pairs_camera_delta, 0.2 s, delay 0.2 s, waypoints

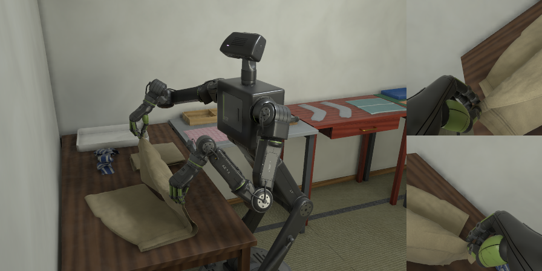R -278 -4 1703, 4 92 38, -90 21 -40, 0, tips 17 46 122, 24 56 126, 4 54 124, -12 50 122, -27 51 109. L -82 231 1399, 4 92 39, 89 -21 40, 0, tips 17 -45 121, 23 -58 126, 4 -55 123, -12 -52 122, -28 -54 109. Base. Camera 899, -1 -93 -37

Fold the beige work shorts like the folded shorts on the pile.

R: position x=-64 y=+40 z=-13 rotation rx=-0.1 ry=+0.0 rz=+0.0 thumb thumb_x=+1 thumb_y=+21 thumb_z=-11 index index_x=-4 index_y=-17 index_z=-7 middle middle_x=+1 middle_y=-6 middle_z=-3 ring ring_x=+0 ring_y=+0 ring_z=+0 little little_x=+0 little_y=+1 little_z=+0 | L: position x=-37 y=+22 z=-5 rotation rx=+1.5 ry=+1.3 rz=-2.3 thumb thumb_x=+1 thumb_y=-20 thumb_z=-10 index index_x=-3 index_y=+17 index_z=-7 middle middle_x=+0 middle_y=+4 middle_z=-2 ring ring_x=+0 ring_y=-1 ring_z=+0 little little_x=+0 little_y=-1 little_z=+0 | base forward=+0 left=+0 turn_left=+0.0
